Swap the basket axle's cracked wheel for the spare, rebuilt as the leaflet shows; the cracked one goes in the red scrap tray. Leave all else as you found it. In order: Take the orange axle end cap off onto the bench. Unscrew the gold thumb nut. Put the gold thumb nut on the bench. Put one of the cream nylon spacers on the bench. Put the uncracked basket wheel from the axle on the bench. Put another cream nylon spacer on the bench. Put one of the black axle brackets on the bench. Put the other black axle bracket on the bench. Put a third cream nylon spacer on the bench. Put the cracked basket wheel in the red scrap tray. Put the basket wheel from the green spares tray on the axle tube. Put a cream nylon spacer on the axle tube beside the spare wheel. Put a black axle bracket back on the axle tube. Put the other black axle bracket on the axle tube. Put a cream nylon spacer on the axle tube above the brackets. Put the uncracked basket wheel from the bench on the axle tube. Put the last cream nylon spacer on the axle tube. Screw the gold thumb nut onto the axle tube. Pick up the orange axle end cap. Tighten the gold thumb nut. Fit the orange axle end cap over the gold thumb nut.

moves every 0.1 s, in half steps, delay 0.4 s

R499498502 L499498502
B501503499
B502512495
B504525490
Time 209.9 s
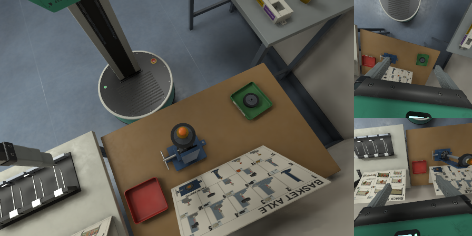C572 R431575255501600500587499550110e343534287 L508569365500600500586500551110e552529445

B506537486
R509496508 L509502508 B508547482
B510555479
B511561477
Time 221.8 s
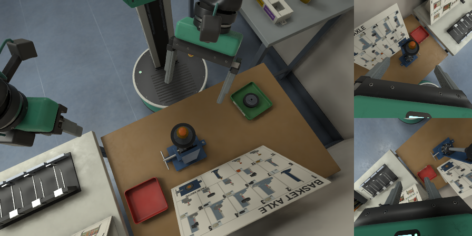C572 R434596279500600500600500495055e356557329 L502598299477584450409500542110e589584369

R501498503497612501500e506486502 L477542441500502500460
R501498503497612501500 L473550429500502500461
R501498504500612500500e508482503 L475548438
R501496504500614500500 L483542453
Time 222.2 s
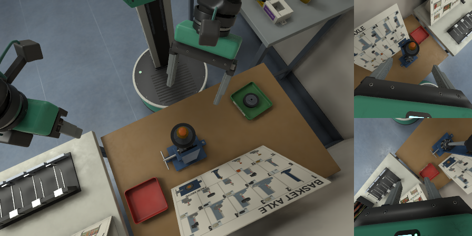C572 R434596279500600500593500463055e356557330 L500601296477584451409500542076e587585367

R502496505497614501500 L489534471
R504496506497606501500e508484503 L493528483
R503498503498566499500 L496516492
hold
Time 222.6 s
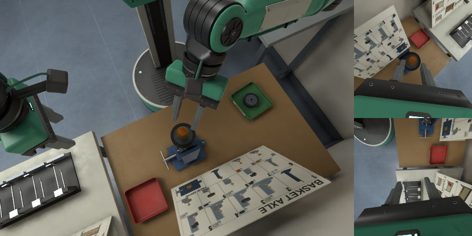C572 R433597278500600501545501411055e357554331 L496610283477584452410500543037e581589363

R499498502500504500500
hold
hold
hold
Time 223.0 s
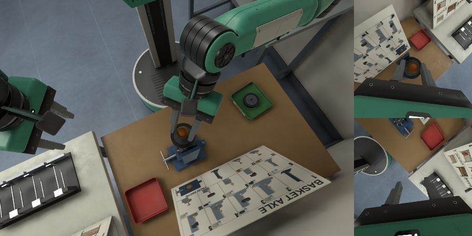C572 R434596279500600500485500401055e357551332 L494616279477584451410500543037e577592361

hold
R503498503
R505498504
hold
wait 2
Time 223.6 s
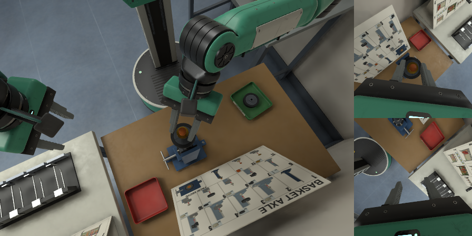C572 R434596279500600500485500401055e357551332 L494616279477584451410500543037e577592361

hold
L501500504500498500471
hold
hold
hold
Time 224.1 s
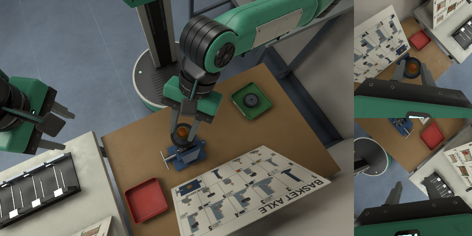C572 R434596279500600500485500401055e357551332 L494615279477584451410500543037e577592361

R501498504500506500500 L501498503
R501498504500540500500 L501492503
R501498503500578500500e508486503 L501486503
R501496503497598501500 L501480503
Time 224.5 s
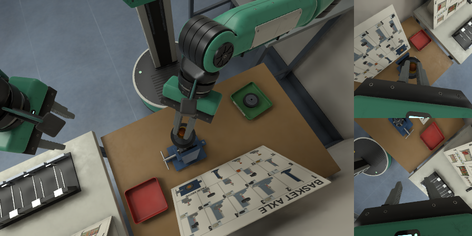C572 R434596279500600500485500401055e357551332 L494616279477584451409500542017e577592361

R502494505497600501500 L502480505
R502498505498600499500e508484503 L501474504
R501498503500600500500 L502464507
R501498503500600500500 L499454532500502500500
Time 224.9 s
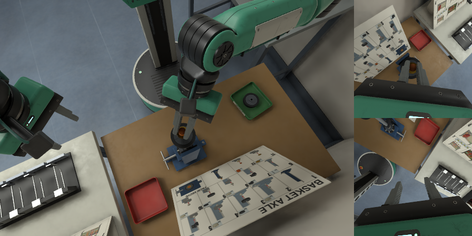C572 R434596279500600500441500419055e358549333 L494614279477584451409500542017e577591361

R503498503497602501500e511482504 L499452561
R502496505497600501500 L499480587498502499500
R502496505500600500500 L498516599500504500500
R501498503500600500500e504502495 L497552590
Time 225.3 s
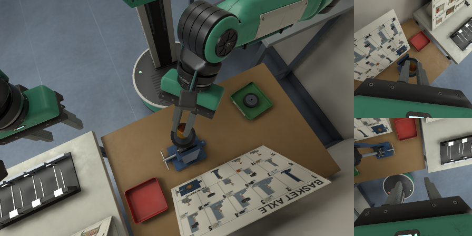C572 R434596279500600501404500471055e358546334 L494608280477584451409500542017e577589360

R500498500499600502500 L498576571502504501500
R500500500499600502500e504502495 L499596544
R501498503498600499500e504504495 L500604523
R502498505498600499500 L500608511500502500500
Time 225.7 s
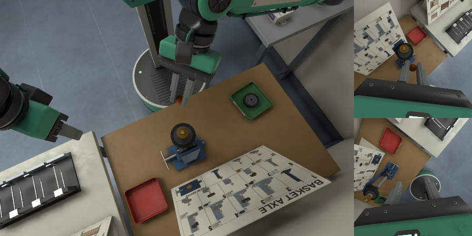C572 R434596279500600500414500551055e359543335 L493608300476584451410500544017e585589366

R505498504500594500500 L500608506500504500500
R526500505499560502500 L501606503
R552502504499522502500 L502606501500502500500
R580504503 L504608501
